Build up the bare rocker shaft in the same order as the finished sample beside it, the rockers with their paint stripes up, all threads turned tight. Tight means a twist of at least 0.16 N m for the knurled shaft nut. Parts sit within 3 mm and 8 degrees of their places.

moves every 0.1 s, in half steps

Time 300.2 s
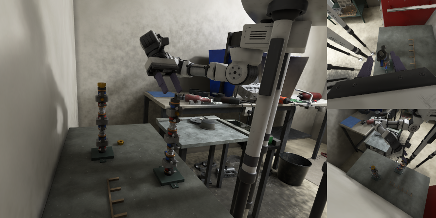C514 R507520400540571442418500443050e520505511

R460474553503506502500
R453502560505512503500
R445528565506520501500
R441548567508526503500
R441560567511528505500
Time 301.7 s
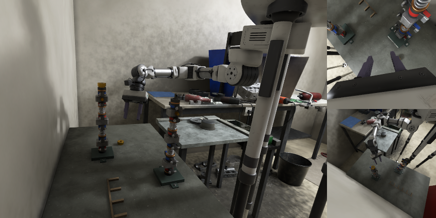C514 R465566448492589455402500518050e543509527

R452582546513530499500
R457580542511526497500
R463572533508522498500
R471562524507516500500
R479552515506512499500
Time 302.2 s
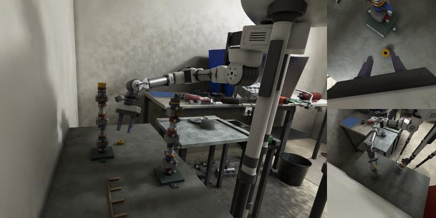C514 R455585457486592464407500537050e539514525

R485540509503510499500
R490530505503506499500
R496518500502504501500
hold
hold
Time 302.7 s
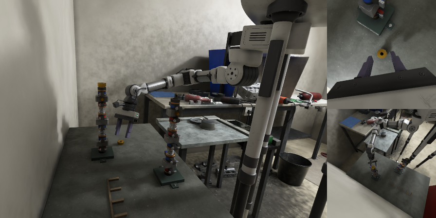C514 R454591458484593466409500542050e538517523

hold
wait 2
R498510496
R495520492
R495526490
R495526490
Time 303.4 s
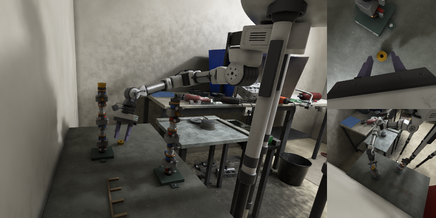C514 R453595456484593466409500541050e536519522

R495522492
R497516493
R498510496
R499506497
hold
